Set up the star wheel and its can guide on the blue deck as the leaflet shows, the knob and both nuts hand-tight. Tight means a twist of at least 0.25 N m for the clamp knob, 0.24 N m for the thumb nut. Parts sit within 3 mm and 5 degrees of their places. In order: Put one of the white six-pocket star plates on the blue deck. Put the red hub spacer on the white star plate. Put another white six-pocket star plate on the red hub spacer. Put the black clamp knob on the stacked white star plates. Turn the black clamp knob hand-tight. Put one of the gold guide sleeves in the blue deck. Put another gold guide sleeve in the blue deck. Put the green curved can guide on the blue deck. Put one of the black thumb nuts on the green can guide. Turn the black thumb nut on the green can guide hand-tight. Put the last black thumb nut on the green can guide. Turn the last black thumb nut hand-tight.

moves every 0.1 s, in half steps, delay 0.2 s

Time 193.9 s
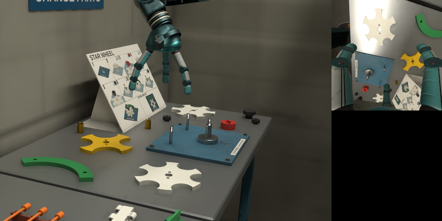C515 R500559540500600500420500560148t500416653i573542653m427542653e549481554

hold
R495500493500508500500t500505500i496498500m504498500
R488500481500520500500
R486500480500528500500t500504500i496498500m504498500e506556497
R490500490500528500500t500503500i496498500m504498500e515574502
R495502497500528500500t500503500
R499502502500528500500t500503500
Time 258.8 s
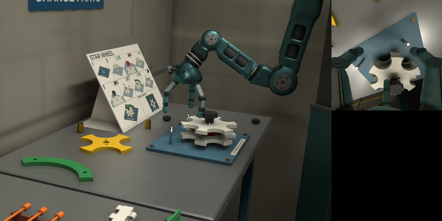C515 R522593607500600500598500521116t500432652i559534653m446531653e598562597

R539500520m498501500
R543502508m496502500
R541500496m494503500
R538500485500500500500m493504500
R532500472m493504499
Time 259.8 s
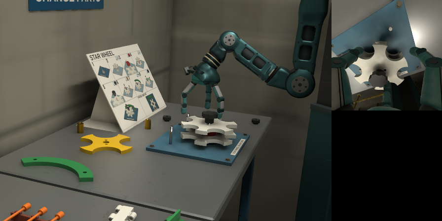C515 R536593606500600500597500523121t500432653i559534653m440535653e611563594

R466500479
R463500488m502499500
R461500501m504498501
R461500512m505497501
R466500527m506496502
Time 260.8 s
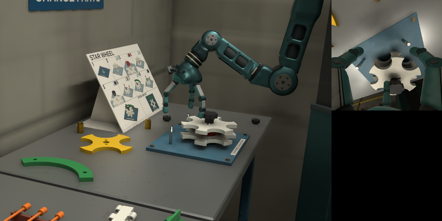C515 R521593605500600500598500521121t500432652i559534653m439535652e598562596

R542502524m499500500
R545502509m497502500
R544502495m495503500
R540502486m494504499
R526500487m492504499
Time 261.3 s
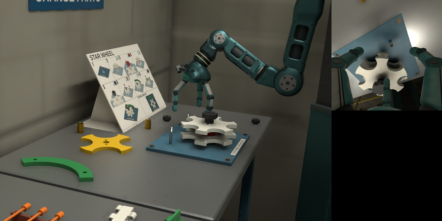C515 R530593613500600500598500522115t500432653i559534653m448530654e603562596

R509500492m492505498
Rm493504498
Rm494504498
hold
Rm495503499
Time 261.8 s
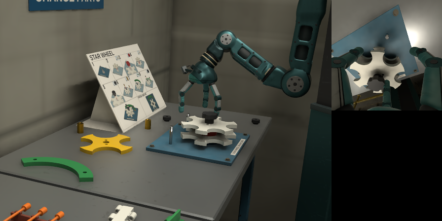C515 R535593611500600500597500523119t500432653i559534653m442533653e608563595

hold
R500498496
R505500482
R511500469m498501500
R505500459
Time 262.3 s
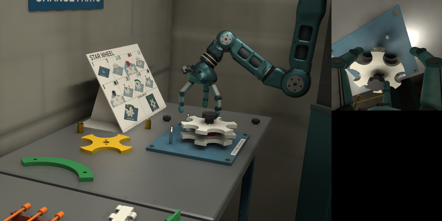C515 R535593611500600500597500523121t500432653i559534653m439535652e608563595

R494500458
R482500462
R473500471m501500500
R465500480
R460500489m503498500
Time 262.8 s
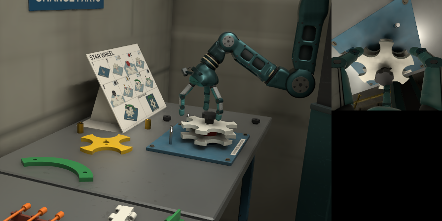C515 R535593602500600500597500523122t500432653i559534653m438536652e611563594

R459498500
R461500512m505497501
R469500526m506497501
R478500538m507496501
R492500546
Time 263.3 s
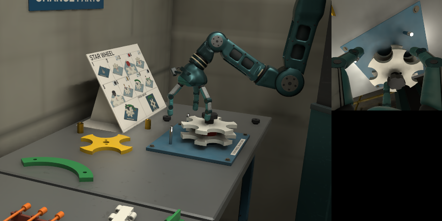C515 R524593601500600500597500522123t500432652i559534653m437537651e602562595

R507502548m508496502
R524502543
R535502536
R543502522m499501500
R543502508m497502500
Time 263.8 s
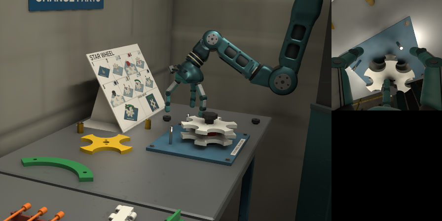C515 R524593611500600500598500521116t500432652i559534653m446531653e599562597

R542502494m495503499
R541502484m493504499
R535502471m492505499
R522500462m491505498
R504500456m492505498
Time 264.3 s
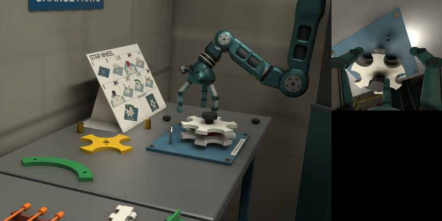C515 R534593611500600500597500522116t500432653i559534653m446531654e607563595

R491500456
R479500460m495503499
R472498468
R475498479
Rm502499500
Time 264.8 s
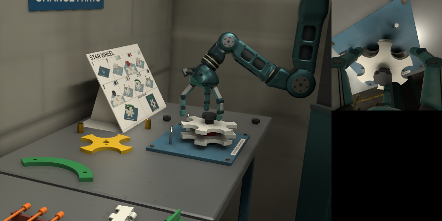C515 R535594602501600500597499523123t500432653i559534653m436537652e611563594

Rm504498501
Rm505497501
R502498501m506497501
Rm507496501
R496500500m507496501
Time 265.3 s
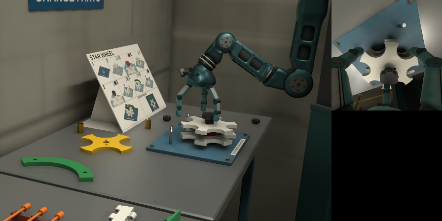C515 R533593600500600500597500522124t500432652i559534653m436537651e609563594

R491500500m507496502
R488500498m508495502
R486498497m509495502
R485498498m510494502
R484500500m509495501
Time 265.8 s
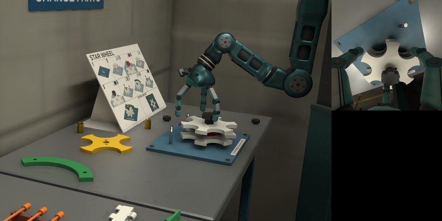C515 R531593599500600500597500522123t500432652i559534653m437536652e608563594

R486500501m508495501
R483500502m509495501
R482500504
R479498504m511494502
R478498506m513493502
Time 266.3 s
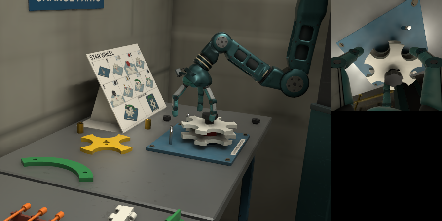C515 R529593599501600500597499523123t500432653i559534653m437536652e605562595

R482500508m514492502
R487500511m513492501
R489500515m512493501
R489500515
R488500516
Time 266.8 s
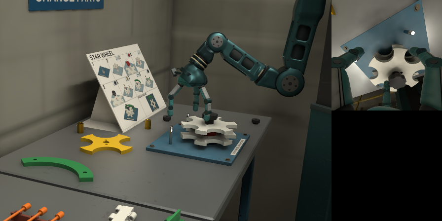C515 R525593599500600499598500522121t500432652i559534653m439535652e602562595

R489498519m515492502
R490500522m515491502
R495500518m507496501
R495500518m508495501
R496500519
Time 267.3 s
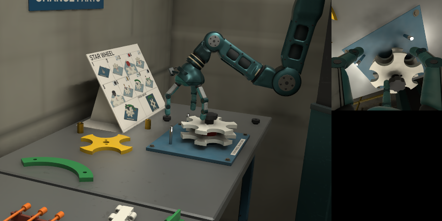C515 R523593602500600499598500521120t500432652i559534653m441534652e600562596

R496500523
R498500524
R499500527m514492502
R500500504500500500500m516491502
R500500500500496500500m518490502
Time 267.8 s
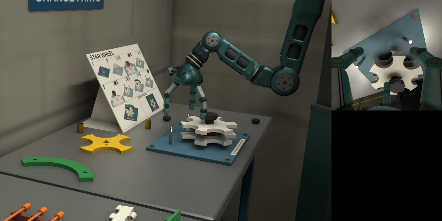C515 R522593604500600499598500520124t500432653i559534653m436537651e599562596

R501500503500494500500m516490502
Rm502499501
Rm492505500
R498500495m490506499
R498498496m492505499
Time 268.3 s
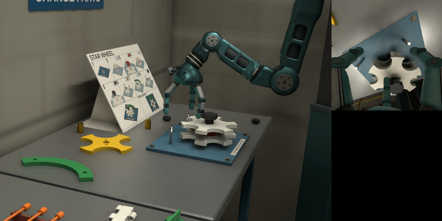C515 R522594605500600499598500521112t500432653i559534653m451528654e599562596

R492492498501498498500m493504499
R485484498t500505500i499499500m499501499
R488474498t500508500i494497500m503498499
R494470499t500508500i490494500m509495500
R505470496502496501500t500510500i490494500m510494500
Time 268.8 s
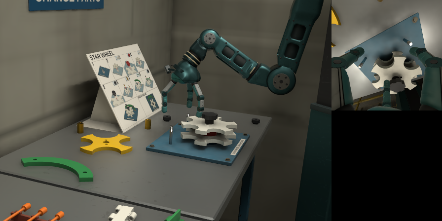C515 R520591604501600500598499522116t500435653i558534653m443533653e596561597

R517476491500492500500t500507500i490494500m510494500
R541484480500482500500t500505500i490494500m510494500
R565490470500470500500t500504500i490494500m510494500
R578502464500464500500t500506500i490494500m510494500
R576514463501464498500t500508500i496497500m504497500
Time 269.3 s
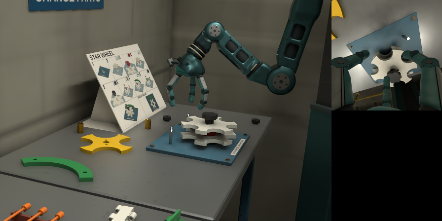C515 R525585601500600500595500531085t500446653i543525653m457525653e596561596

R560524472501472498500t500512500i496498500m504498500
R539528480498482499500t500507499i490494498m510494498
R519528490498490499500t500501500i498499500m502499500
R509524496t500501500i499499500m501499500
R503516499t500502501i503502501m497502501
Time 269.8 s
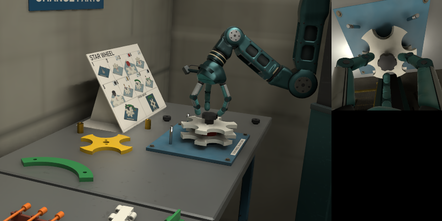C515 R540590593500600501585500553059t500459652i531518652m469518652e612563594

R500510500t500503500i502501500
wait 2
R500500500
hold
Rt500502500i498499500m502499500
Rt500505500i496497500m505497500
hold
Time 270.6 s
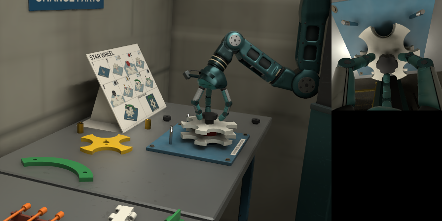C515 R541593593500600501584499554062t500461652i534520652m466519653e615562593

Rt500505500i496497500m505497500
Rt500505500i496498500m505497500
Rt500505500i496498500m505497500
Rt500505500i496498500m505497500
Rt500505500i499500500m500500499
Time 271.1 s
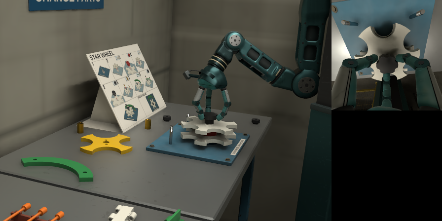C515 R541593593500600501584499554047t500469652i528516652m473516653e615562593

Rt500505499i493496498m507496497
Rt500517493i477487489m524486488
Rt500528485i464479477m537479476
Rt500532482i460477472m541477471
hold
Ri462478473
hold
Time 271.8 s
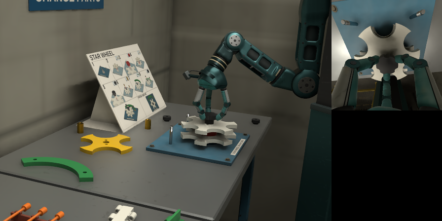C515 R541593593501600501584499555039t500473652i525514652m476514652e615562593

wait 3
R501496498
hold
hold
R501496498500516500500
R501496498500530500500
R501496498502538501500
R501496498501538503500
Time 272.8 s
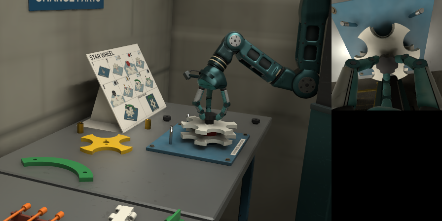C515 R541593593501600501587499550039t500473652i525514652m476514652e615562593

R501496498499538502500
R501496498500538500500
R501496498500526500500
R501500498500492500500
hold
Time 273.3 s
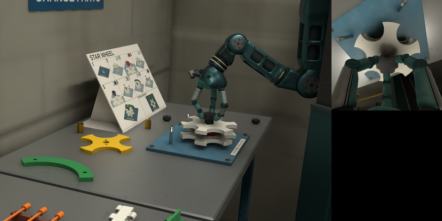C515 R541593593501600501597499522039t500473652i525514652m476514652e618562593

hold
hold
hold
Rt500521490i473485485m528484485
Rt500505498i493496498m507496498
Rt500499500i501500500m499500500
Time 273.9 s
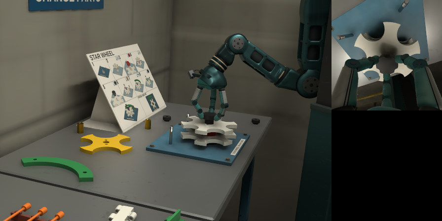C515 R541593593500600501596499527039t500473652i525514652m476514652e618562593

Rt500499500
Rt500499500i501500500m499501500
Rt500498500i501501500m499501500
Rt500493500i505503500m494504500
Rt500487500i510506500m490506500
Rt500491500m492505500
Ri504502500
hold
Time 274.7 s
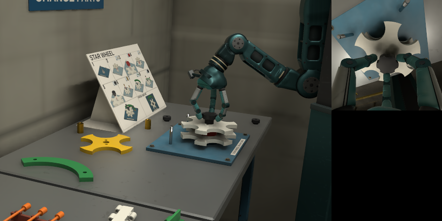C515 R541593593501600501596499528057t500463652i532518652m469518653e618562593

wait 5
R499500502
hold
hold
R502500501499462502500i499499500m501499500
R502500501499424502500
R499500502499406502500t500509498i488493497m512493497
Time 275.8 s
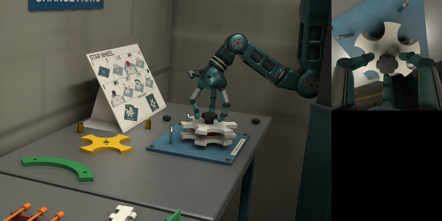C515 R541593593501600501595499530066t500459652i536521652m464521653e617562593

R497500501500404500500t500502500i498499500m502499500
R497500501498404499500t500505499i493496498m507496498
R498500499498410499500t500499501i503502501m497502501
R500500500500442500500i502501501
hold
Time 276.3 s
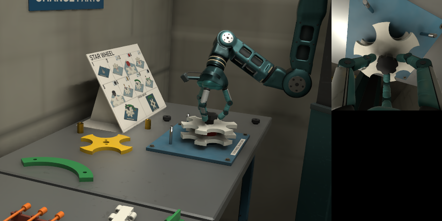C515 R541593593500600500542500591053t500464651i529517651m471517651e608563594

R502500501501496498500
hold
hold
Rt500502500i498499500m502499500
Rt500504500i496498500m504498500
Rt500504500i496498500
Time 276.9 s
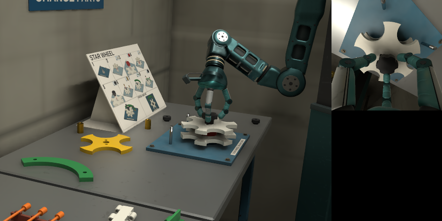C515 R541593593500600500525500597058t500463652i532518652m468518652e604562595

R500498500t500504500i496498500m504498500
Rt500504500i496498500m504498500
Rt500504500i496498500m504498500
Rt500504500i499500500m504498500
Rt500500501i499499500m501500500
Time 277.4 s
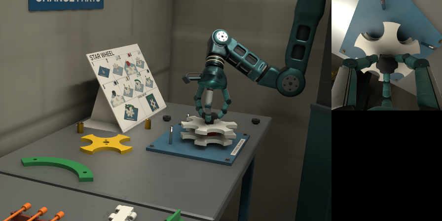C515 R541593593500600500525500597046t500469652i527516652m473516652e604562595

Rt500512496i483490493m516491493
Rt500525488i468482481m530482482
Rt500533482i460477471m539477472
hold
Rt500531483i462478473
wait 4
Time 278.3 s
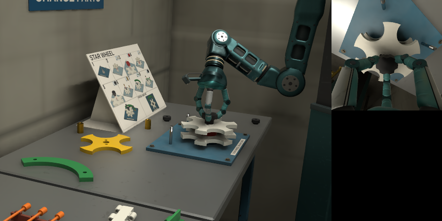C515 R541593593500600500525500597039t500473651i524514652m476514651e604562595

hold
R501498498
hold
hold
R501498498500508500500
R501498498500516500500
R501498498500522500500
R501498498500522500500
R501500498500494500500
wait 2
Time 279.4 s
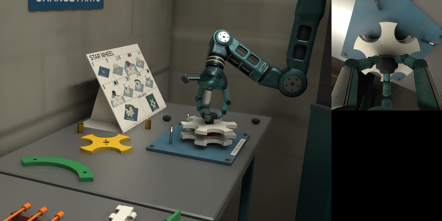C515 R541593593500600500535500594039t500473651i524514652m476514651e606562595

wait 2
Rt500519491i475486487m525486487
Rt500503499i495497499m505497499
Rt500499500i501500500m499500500
R501500498t500499500
Rt500499500i501501500m499501500
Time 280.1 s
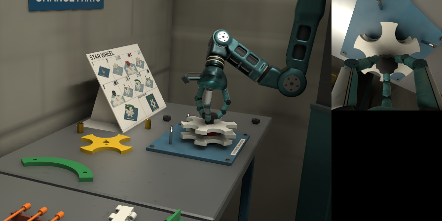C515 R541593593500600500530500595041t500471652i525515652m475514652e605562595

Rt500498500i501501500m499501500
Rt500492500i506504500m493504500
Rt500490500i508505500m491505500
Rt500494500m494504500
Ri503502500
hold
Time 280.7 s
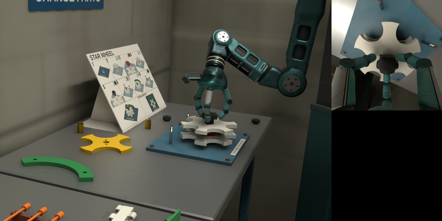C515 R541593593500600500529500596060t500461652i533519652m467519652e605562595

Ri499500500
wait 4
R499500502
hold
hold
hold
R500484500
R500466500500502500500t500502500i498499500m502499500
R497460501500508500500t500504500i496498500m504498500
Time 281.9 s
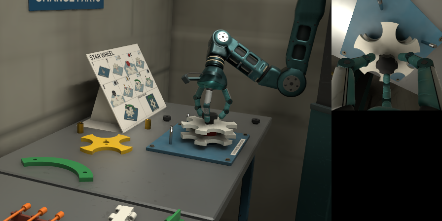C515 R541593593500600500529500596062t500461652i534520652m466520652e605562595

R492466502500514500500i496498500
R480476507500524500500t500504500i496498500m504498500
R470488513500532500500t500504500i496498500m504498500
R458498518500536500500i496498500
R450504523500536500500i496498499m503498499
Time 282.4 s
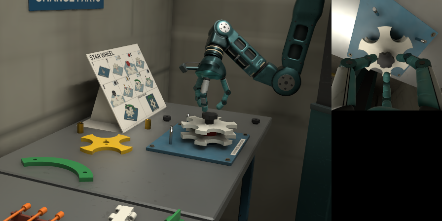C515 R538585594500600500542500591052t500466652i530517652m470517652e601562596

R437510531500536500500t500512496i484491493m516491494
R425514538500534500500t500501500i498499500m502499500
R419520546502530501500t500510497i488493496m512493496
R415522553501526503500t500495502i508504503m493504503
R414524559501518503500
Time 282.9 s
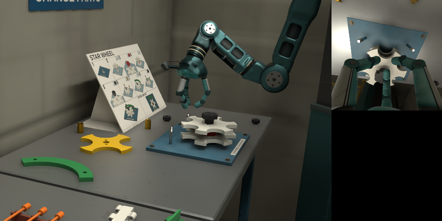C515 R523587602501600500568499573032t500473651i520511650m480512650e592560599

R416526563501510503500i509505503
R421530566t500498501
R425530568501498503500
R432530567499492502500
R442528562500488500500
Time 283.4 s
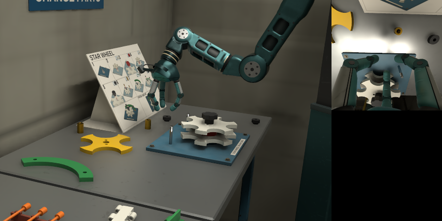C515 R501594618501600500576500565044t500470652i526515652m474515652e576554606

R457524547502486501500
R473518528501486503500
R488510514501490503500
R497504505
R500502500
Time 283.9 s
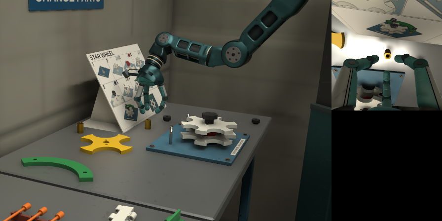C515 R490601630501600500569500572044t500470652i526515652m474515652e562545615

R500502500
hold
hold
hold
hold
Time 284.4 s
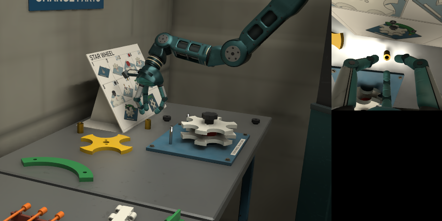C515 R489601630500600500568500573044t500470652i526515652m474515652e562544616

R502512501500498500500
R502526501
R499536502
R499538502
R500532500
R500524500
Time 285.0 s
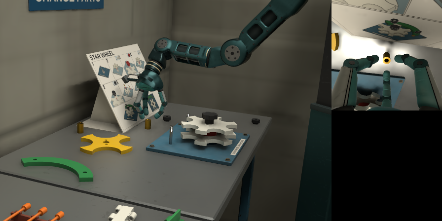C515 R489607630500600500568500574044t500470652i526515652m474515652e561544616

R500514500
R500508500
R500504500
hold
hold
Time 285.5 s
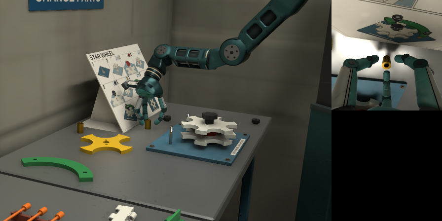C515 R489611630500600500568500574044t500470652i526515652m474515652e561543616

Rt500505500i496498500m504498500
hold
Rt500505500i496498500m504498500
Rt500505500i496498500m504498500
Rt500505500i496498500m504498500
Rt500505500i496498500m504498500
Rt500505500i496498500m504498500
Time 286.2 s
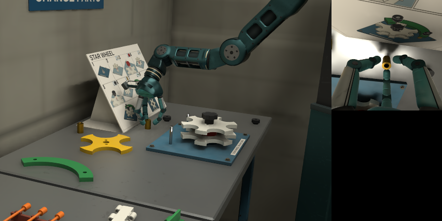C515 R489611630500600500568500574033t500476652i522512652m478513652e561543616

Rt500505500i496498500m504498500
Rt500505500i496498500m504498500
Rt500505500i496498500m504498500
Rt500501499i499499499m501499499
Rt500513493i484491490m516491490
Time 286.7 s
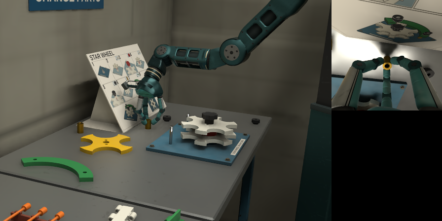C515 R489611630500600500568500574020t500483653i516509653m483510653e561543616

Rt500524485i470483478m530483478
Rt500531478i463479467m537478467
Ri464479469m537479469
Rt500528480m537479468
Rt500527482
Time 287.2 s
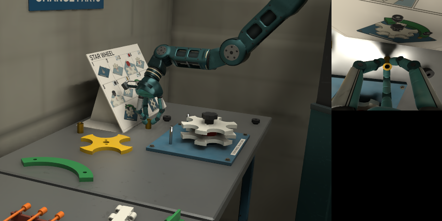C515 R489612630500600500568500574015t500486651i514508651m485509651e561543616

hold
hold
R500488500
R503476499
R513470498
R526468494
